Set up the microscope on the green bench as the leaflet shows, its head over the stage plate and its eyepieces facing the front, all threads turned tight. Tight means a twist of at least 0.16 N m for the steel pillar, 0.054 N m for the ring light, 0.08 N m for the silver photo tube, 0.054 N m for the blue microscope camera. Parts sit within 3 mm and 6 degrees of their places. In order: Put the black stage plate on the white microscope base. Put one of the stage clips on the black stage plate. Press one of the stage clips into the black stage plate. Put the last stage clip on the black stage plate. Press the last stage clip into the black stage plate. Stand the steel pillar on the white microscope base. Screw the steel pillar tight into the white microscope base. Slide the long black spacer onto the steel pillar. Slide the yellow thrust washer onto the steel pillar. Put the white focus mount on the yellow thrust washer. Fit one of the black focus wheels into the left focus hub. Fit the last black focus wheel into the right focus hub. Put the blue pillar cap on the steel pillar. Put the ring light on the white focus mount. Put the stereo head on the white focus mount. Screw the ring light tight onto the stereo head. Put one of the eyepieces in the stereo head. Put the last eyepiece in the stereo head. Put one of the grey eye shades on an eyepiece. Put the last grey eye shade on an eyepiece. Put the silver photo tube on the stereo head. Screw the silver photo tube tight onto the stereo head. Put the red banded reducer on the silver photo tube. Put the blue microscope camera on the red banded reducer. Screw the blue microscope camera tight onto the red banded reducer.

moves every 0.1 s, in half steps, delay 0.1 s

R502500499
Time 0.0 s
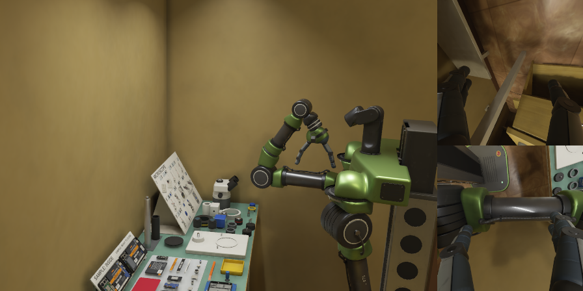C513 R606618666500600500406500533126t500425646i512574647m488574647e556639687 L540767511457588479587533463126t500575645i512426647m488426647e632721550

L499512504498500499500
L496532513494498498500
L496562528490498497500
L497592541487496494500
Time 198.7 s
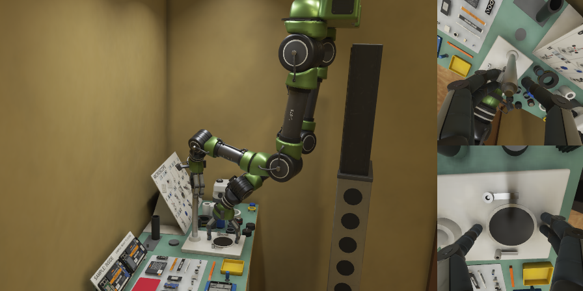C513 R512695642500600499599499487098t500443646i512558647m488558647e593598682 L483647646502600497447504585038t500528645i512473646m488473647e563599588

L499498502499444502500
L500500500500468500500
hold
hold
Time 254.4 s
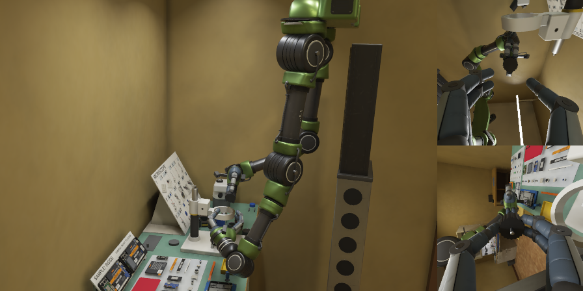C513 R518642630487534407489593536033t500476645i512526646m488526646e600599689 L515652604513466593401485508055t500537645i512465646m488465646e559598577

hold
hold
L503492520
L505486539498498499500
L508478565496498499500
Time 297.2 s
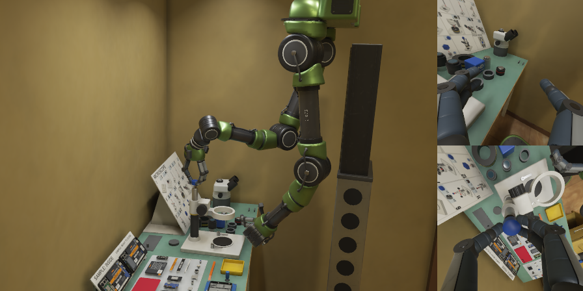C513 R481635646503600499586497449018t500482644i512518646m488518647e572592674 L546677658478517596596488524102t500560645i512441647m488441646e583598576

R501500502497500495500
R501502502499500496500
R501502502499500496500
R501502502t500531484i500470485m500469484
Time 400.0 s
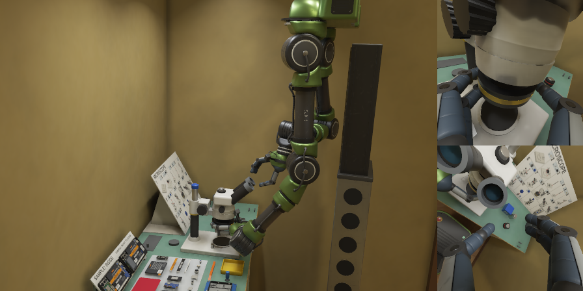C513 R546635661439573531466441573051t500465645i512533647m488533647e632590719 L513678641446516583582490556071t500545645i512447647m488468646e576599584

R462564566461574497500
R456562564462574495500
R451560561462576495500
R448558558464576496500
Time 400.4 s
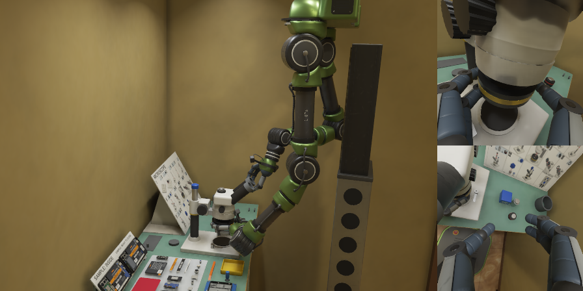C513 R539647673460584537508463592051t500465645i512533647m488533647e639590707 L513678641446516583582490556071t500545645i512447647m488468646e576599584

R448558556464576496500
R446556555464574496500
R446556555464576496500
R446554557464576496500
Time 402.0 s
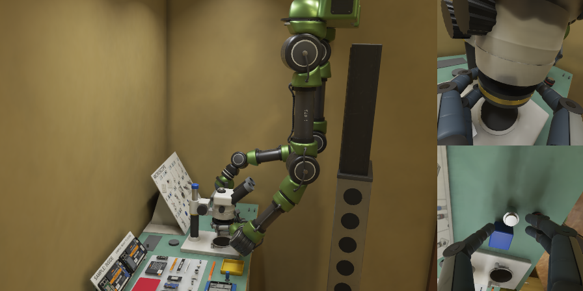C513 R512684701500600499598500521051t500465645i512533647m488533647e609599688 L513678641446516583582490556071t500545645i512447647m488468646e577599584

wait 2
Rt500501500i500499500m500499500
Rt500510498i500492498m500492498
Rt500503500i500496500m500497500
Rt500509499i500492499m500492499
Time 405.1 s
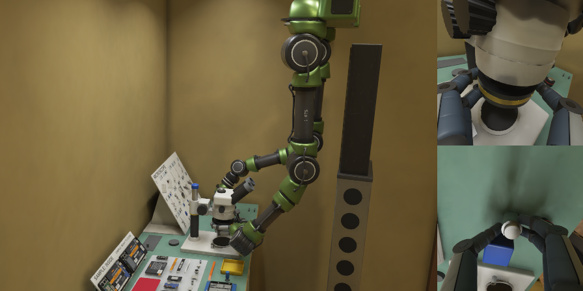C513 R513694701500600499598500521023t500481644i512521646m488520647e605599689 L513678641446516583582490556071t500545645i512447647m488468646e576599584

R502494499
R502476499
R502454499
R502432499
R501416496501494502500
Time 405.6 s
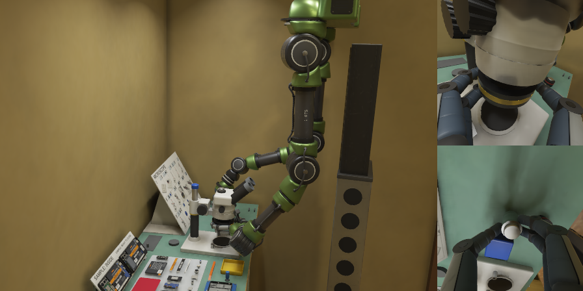C513 R513686700500600499598500521022t500481644i512521646m488520647e608599688 L513678641446516583582490556071t500545645i512447647m488468646e577599584

R497394480501476502500t500520492i500484494m500481493
R494376463504454501500t500522490i500482493m500479492
R490364441504434501500t500524489i500480492m500478491
R488362426504422501500
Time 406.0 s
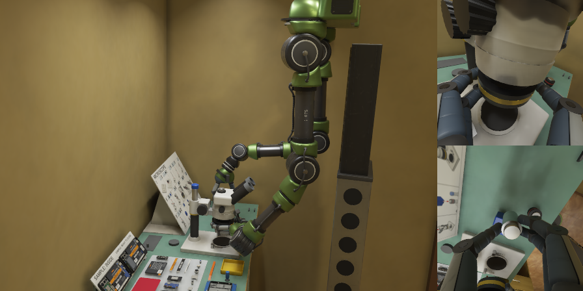C513 R511666694499600502589500546022t500481644i512521646m488519646e612599688 L513678641446516583582490556071t500545645i512447647m488468646e576599584

R488366413503416503500
R488372407503412503500
R491380402503412503500
R492386400503410503500
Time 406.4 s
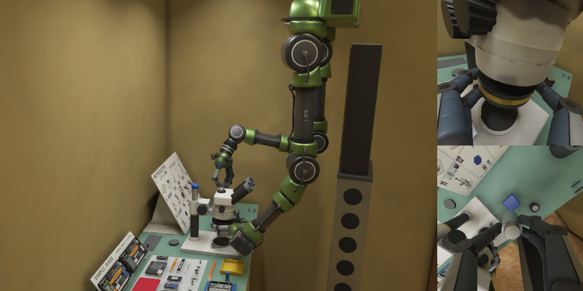C513 R509647681496600503561500580022t500481644i512521646m488519646e608599689 L513678641446516583582490556071t500545645i512447647m488468646e576599584

R495394394502412501500
R498402391502410501500
R502414384501412498500
R506428381501412498500
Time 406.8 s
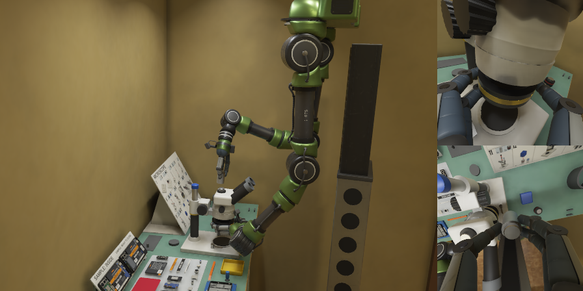C513 R508628660493600502507498600022t500481644i512521646m488519646e596599688 L513678641446516583582490556071t500545645i512447647m488468646e576599584

R507450381500416494500
R509472390500424492500
R507502419500444492500
R506524452500468494500
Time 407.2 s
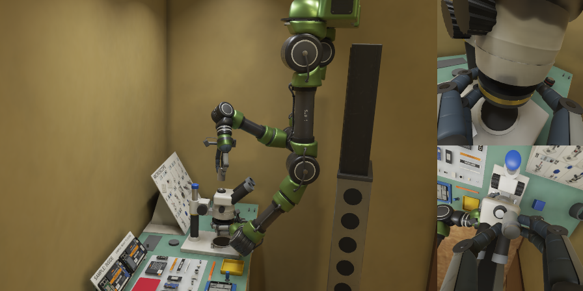C513 R509625643497600501467498594022t500481644i512521646m488519646e584597683 L513678641446516583583490556071t500546645i512447647m488468646e577599584

R504528480499486498500
hold
hold
hold
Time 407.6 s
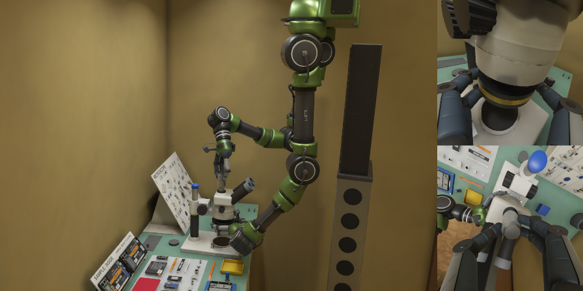C513 R509628642497600500463499593022t500481644i512521646m488519646e583597683 L513678641446516583583490556071t500546645i512447647m488468646e577599584

hold
R504502499502500501500
R505504497504500499500
R505506497506500500500
R505506497
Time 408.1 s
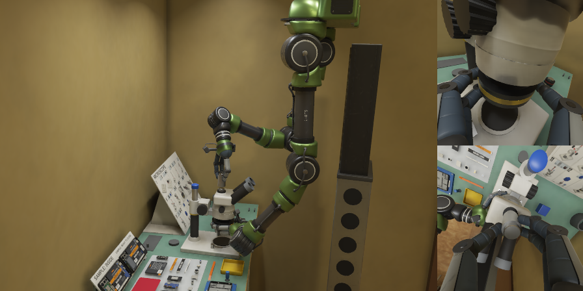C513 R510629641498600502463497593022t500481644i512521646m488519646e583597682 L513678641446516583583490556071t500546645i512447647m488468646e577599584

R504506499504500501500
R504506501
R502508501
R502510501
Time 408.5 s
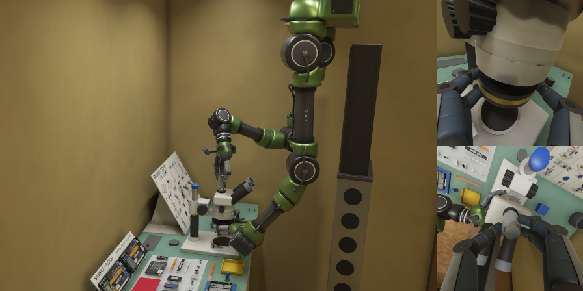C513 R510630641497600504463496593022t500481644i512521646m488519646e583597682 L513678641446516583583490556071t500546645i512447647m488468646e577599584

R502514501
R502512501500504500500
R502508501500528500500
R502504501498556499500
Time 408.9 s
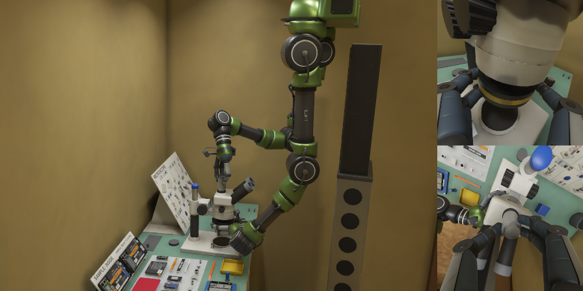C513 R509632641498600504465495593022t500481644i512521646m488519646e584597683 L513678641446516583583490556071t500546645i512447647m488468646e577599584

R502500501498588499500
R502500501498608501500
R500500500498620501500
R500500500498622501500t500523490i500479491
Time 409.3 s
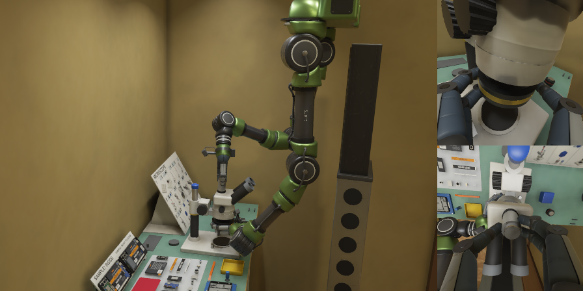C513 R509632641500600504522496597022t500481644i512521646m488519646e591598685 L513678641446516583583490556071t500546645i512447647m488468646e577599584

R500500500498612501500
R502500501498596501500
R502500501498562501500 Li500523499m500501500
R502500501499532502500
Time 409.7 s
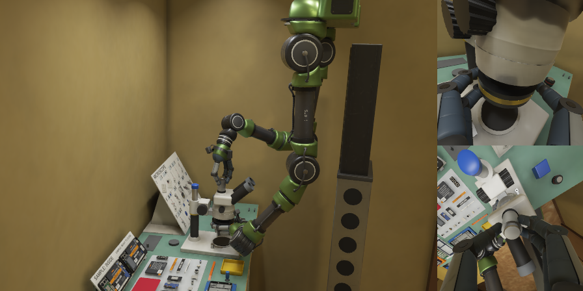C513 R509632641502600502569497572022t500481644i512520646m488519646e597599686 L513678641446516583582490556071t500546645i512447647m488468646e576599584

hold
hold
hold
Rt500518493i500484494m500483494
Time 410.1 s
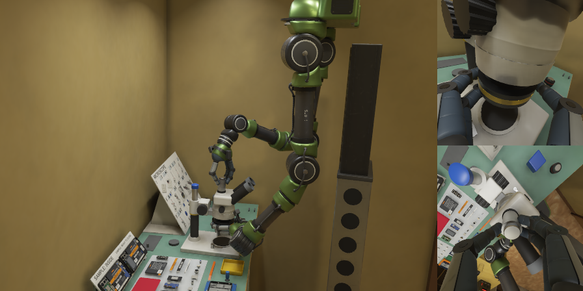C513 R509632641501600502575498566027t500478645i512523646m488521647e597599686 L513678641446516583583490556071t500546645i512447647m488468646e576599584

Rt500506498i500494498m500494498
Rt500499500i500501500m500501500
Rt500498500i500502500m500502500
Rt500497500i500503500m500503500
Rt500496500i500504500m500504500
Rt500487501i500513501m500514500
Rt500480501i500520501m500520500
Rt500474501i500525501m500525500
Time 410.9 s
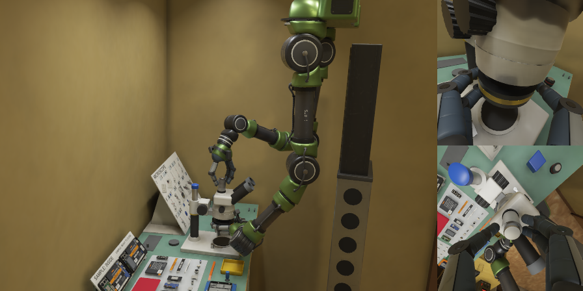C513 R509632641502600502575498566057t500463646i512537647m488536647e597599686 L513678641446516583583490556071t500546645i512447647m488468646e577599584

Rt500479500i500519500m500520500
hold
Ri500505499
hold
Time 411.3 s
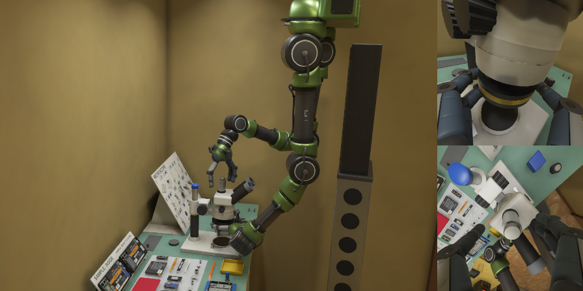C513 R509632641501600502575498566089t500446645i512553647m488552647e597599686 L513678641446516583583490556071t500546645i512447647m488468646e576599584

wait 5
R504500501500496500500
R504498499500478500500
R504498499500456500500
R504496501502430501500
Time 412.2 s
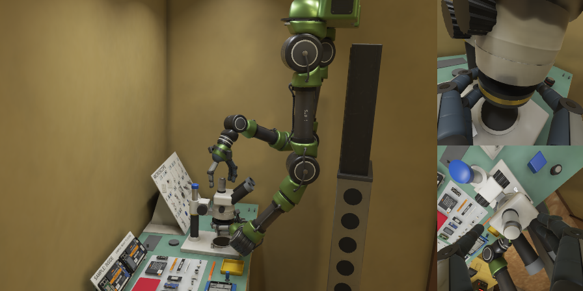C513 R509632641501600502564497577089t500446645i512553647m488552647e597599686 L513678641446516583583490556071t500546645i512447647m488468646e576599584

R504496501502414501500
R504496501502404501500
R504496501500404500500
R504496501500412500500
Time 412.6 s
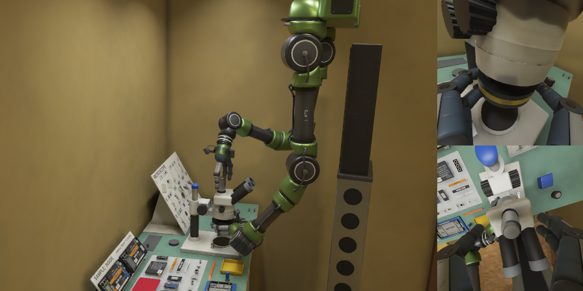C513 R509632641499600504515496599089t500446645i512553647m488552647e592598685 L513678641446516583583490556071t500546645i512447647m488468646e576599584

R503496503500426500500
R502496515498450499500
R497496530496474501500
R495498544494492500500
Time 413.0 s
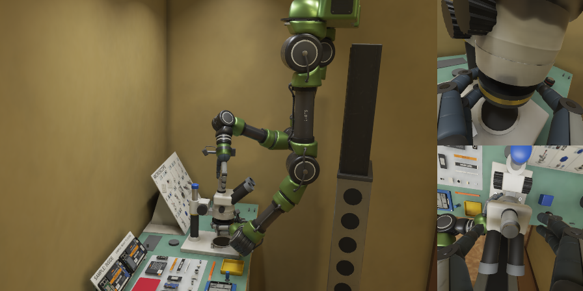C513 R509631643498600502487497599089t500446645i512553647m488552647e588598684 L513678641446516583583490556071t500546645i512447647m488468646e577599584

R495498546
R493500540
R490498528
R482500520500500500500
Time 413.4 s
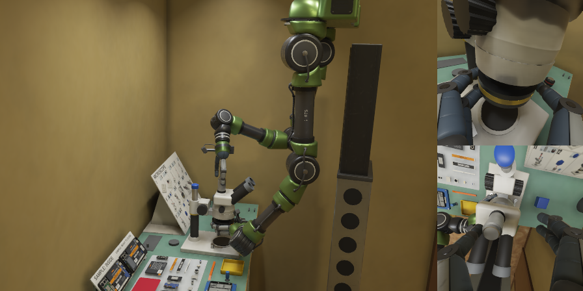C513 R507631650498600500487500599092t500443645i512553647m488552647e588598686 L513678641446516583582490556071t500546645i512447647m488468646e577599584

R472498517
R470498525t500504501
R477498535
R493500544t500506501
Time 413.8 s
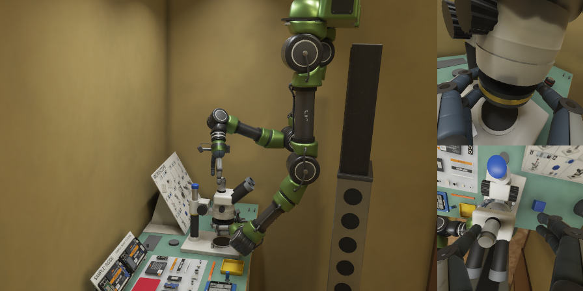C513 R503631653498600500487500599094t500442645i512553647m488552647e584597686 L513678641446516583582490556071t500546645i512448647m488468646e577599584

R512500545t500507501
R531500538
R543500525t500505500
R550502508
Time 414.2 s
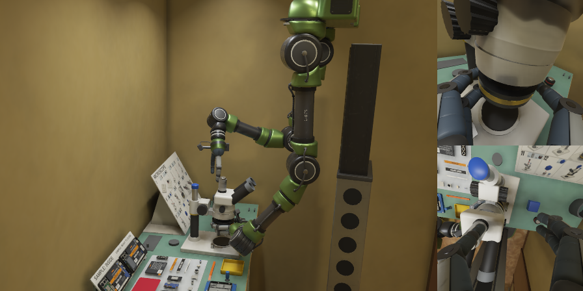C513 R505631660498600500487500599086t500450646i512553647m488552647e587598687 L513678641446516583583490556071t500546645i512448647m488468646e577599584

R548500491t500499500
R539500474t500497500
R526500462t500495500
R508500457t500493499
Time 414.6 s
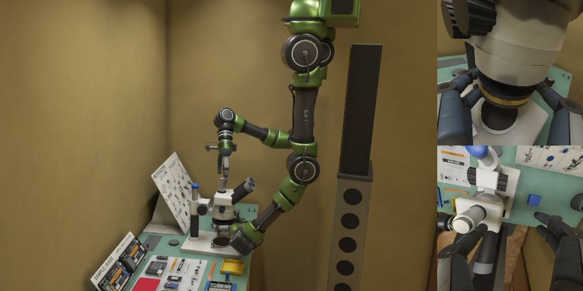C513 R512631657498600500487500599084t500452646i512553647m488552647e593599688 L513678641446516583582489556071t500546645i512447647m488468646e576599584

R491500458t500492499 Li500521499m500502499
R475498466t500492499
R461498476t500494499 Li500523499
R455498491t500497500 Li500525499m500501500
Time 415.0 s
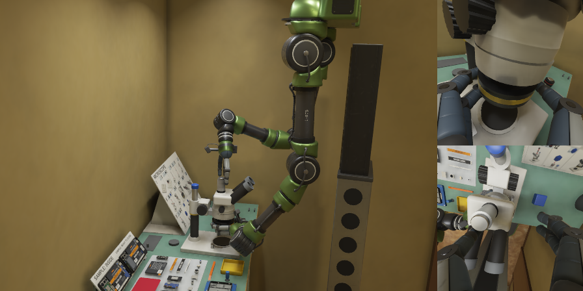C513 R510632652498600500486500599093t500442645i512553647m488552647e589598686 L513678641446516583582489556071t500545645i512447647m488469645e576599584

R457496506t500501500
R466496523t500503501
R477496535t500505501
R494498542t500507501
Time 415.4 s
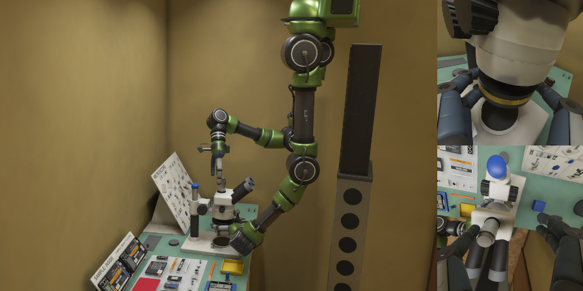C513 R503631654498600500487500599096t500439644i512553647m488552647e584597686 L513678641446516583582490556071t500546645i512448647m488469645e577599584

R510500545t500508501
R528500539t500509501
R542502527t500507501 Li500523499
R550502508t500504501
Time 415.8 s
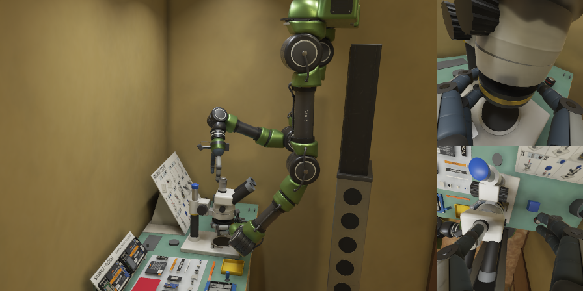C513 R506631660498600500488500599085t500450646i512553647m488552647e587598687 L513678641446516583583490556071t500546645i512448647m488469645e577599584

R548500493 Li500522499
R534500489t500498500
Rt500496500
Rt500494499
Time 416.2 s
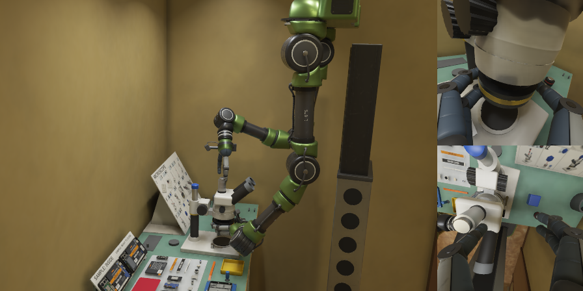C513 R511631659498600500487500599084t500451646i512553647m488552647e593599688 L513678641446516583583490555071t500546645i512448647m488468645e577599584

Rt500494499
Rt500493499
hold
Rt500494499
Rt500494499
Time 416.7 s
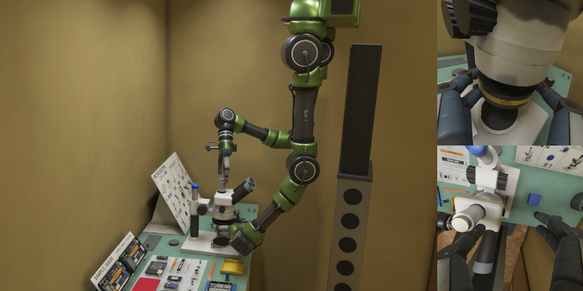C513 R511632659498600500487500599088t500448646i512553647m488552647e593599688 L513678641446516583582490556071t500546645i512447647m488468645e577599584

Rt500494499
Rt500494499
hold
hold
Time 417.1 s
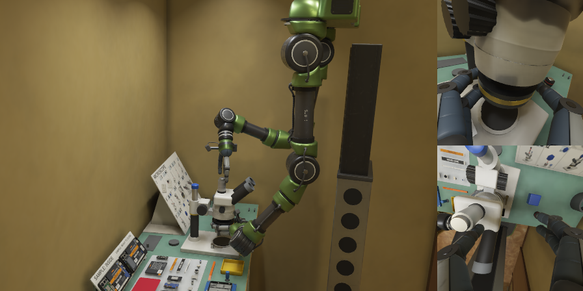C513 R511632659498600500486500599090t500446645i512553647m488552647e593599688 L513678641446516583582489556071t500546645i512447647m488468645e576599584

R505498483
R510498465
R505498456
R492498456
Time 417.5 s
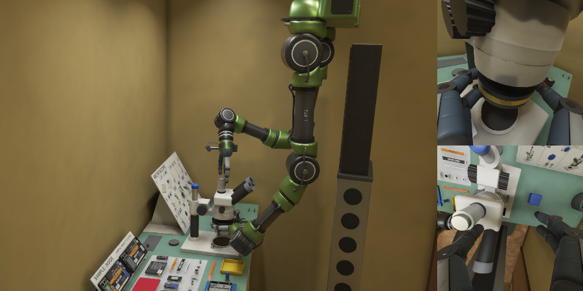C513 R512632656498600500486500599090t500445645i512553647m488552647e593599687 L513678641446516583582489556071t500545645i512447646m488468645e576599584

R477496466
R468496474t500499500
R476498476t500501501
R489498474t500503501 Li500524499
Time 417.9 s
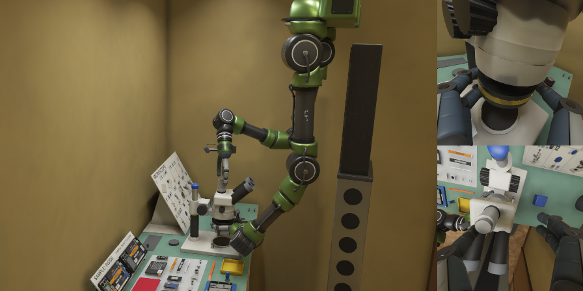C513 R508631650498600500486500599094t500441645i512553647m488552647e588598686 L513678641446516583582490556071t500545645i512447646m488468645e577599584

R502500471500492500500t500504501
R508500473502480501500
R508502471504470501500t500503500
R508502471503466503500
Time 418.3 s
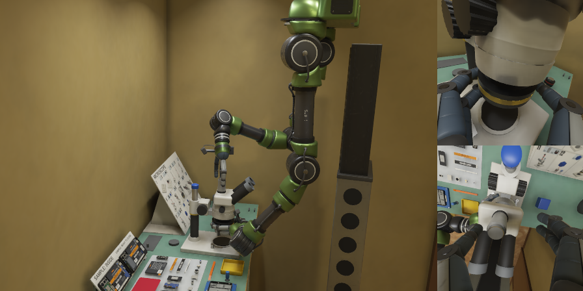C513 R508632645498600501478499598091t500445646i512553647m488552647e586597684 L513678641446516583582490556071t500545645i512447646m488468645e577599584

R510504474504466501500t500501500
R509502478504472501500
R506500487504480501500
hold
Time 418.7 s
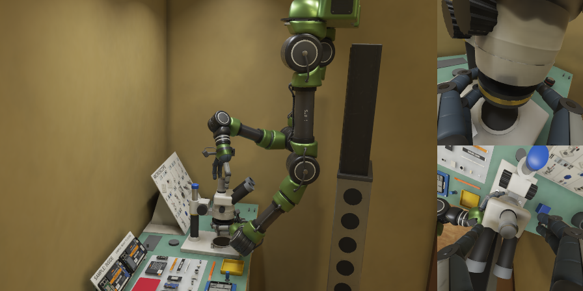C513 R509632641497600503461496592090t500446646i512553647m488552647e584597683 L513678641446516583582490556071t500545645i512447646m488468645e577599584

R504500499
hold
hold
hold
hold
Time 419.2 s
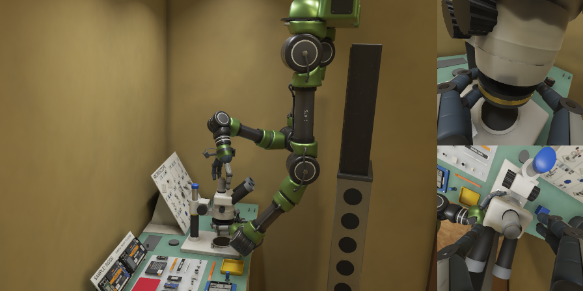C513 R509632641497600503460496592090t500446646i512553647m488552647e583597682 L513678641446516583582490556071t500545645i512447646m488468645e577599584

hold
R504498501
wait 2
Rt500505500i500495500m500496500
hold
Rt500505500i500495500m500496500
Rt500505500i500495500m500496500
Rt500505500i500495500m500496500
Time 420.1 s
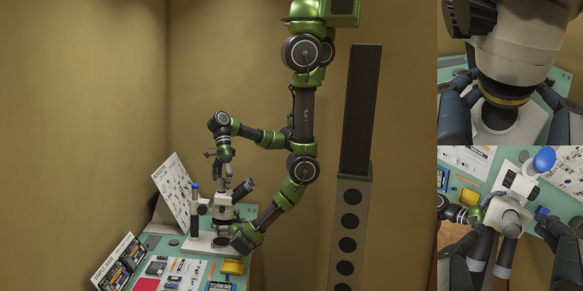C513 R509632641497600503460496592079t500451646i512547647m488548647e584597682 L513678641446516583582490556071t500545645i512447646m488468645e577599584

Rt500505500i500495500m500496500
Rt500505500i500495500m500495500
Rt500505500i500495500
Rt500505500i500495500m500495500
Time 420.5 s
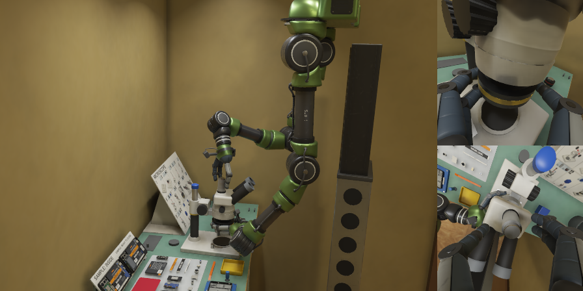C513 R509632641497600503460496592068t500458646i512542647m488543647e584597682 L513678641446516583582490556071t500545645i512447646m488468645e577599584

Rt500505500i500495500m500495500
Rt500505500i500495500m500495500
Rt500505500i500495500m500495500
Rt500505500i500495500m500495500
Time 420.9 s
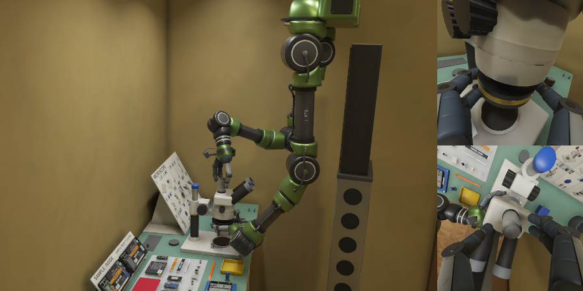C513 R509632641497600503460496592055t500464646i512535647m488537647e584597682 L513678641446516583582490556071t500545645i512447646m488468645e577599584

Rt500505500i500495500m500495500
Rt500505500i500495500m500495500
Rt500505500i500495500m500495500
Rt500505500i500495500m500495500
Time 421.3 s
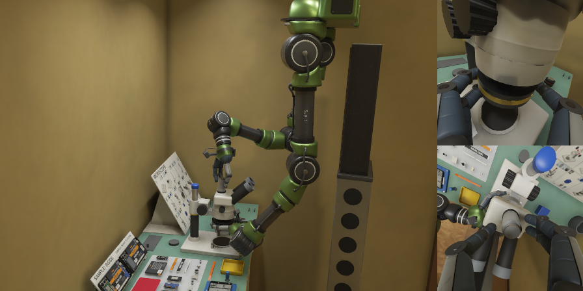C513 R509632641497600503460496592044t500470646i512530647m488532647e584597682 L513678641446516583582490556071t500545645i512447646m488468645e577599584

Rt500505500i500495500m500494500
Rt500505500i500495500m500494500
Rt500505500i500495500m500494500
Rt500505500i500495500m500494500
